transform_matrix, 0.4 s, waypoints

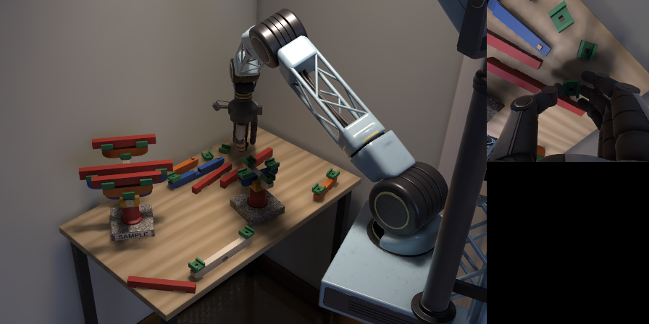R 707 -461 70, 0 -1 -100, 29 -96 1, 27, tips 0 -19 177, 30 32 178, 0 31 179, -30 31 178. Camera -102 1186 1226, 36 -74 -56, -89 -45 1
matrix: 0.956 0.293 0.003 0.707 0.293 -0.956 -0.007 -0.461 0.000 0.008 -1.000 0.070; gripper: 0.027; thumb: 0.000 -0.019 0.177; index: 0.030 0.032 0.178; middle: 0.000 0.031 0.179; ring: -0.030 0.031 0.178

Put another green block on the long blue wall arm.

matrix: 0.712 0.702 0.006 0.729 0.702 -0.712 0.001 -0.427 0.005 0.003 -1.000 0.090; gripper: 0.013; thumb: 0.000 -0.008 0.173; middle: 0.000 0.013 0.174; ring: -0.030 0.032 0.179
